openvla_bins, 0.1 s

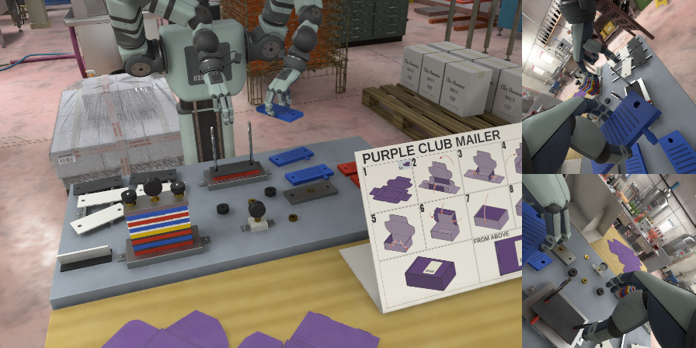R -97 -162 1196, 8 87 49, 27 46 -85, 69, tips 12 -2 104, 20 80 105, 5 80 105, -8 34 55. L 52 -184 1246, 5 86 50, 71 -39 59, 52, tips 13 -6 104, 20 -71 105, 5 -71 105, -8 -36 48. Base. Camera 648, -4 -87 -49

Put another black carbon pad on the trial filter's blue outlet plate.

113 131 121 128 127 128 219 128 128 128 128 128 128 128 128 128 128 128 128 113 131 120 126 103 113 119 128 128 128 128 128 128 128 128 128 128 128 128 128 128 128
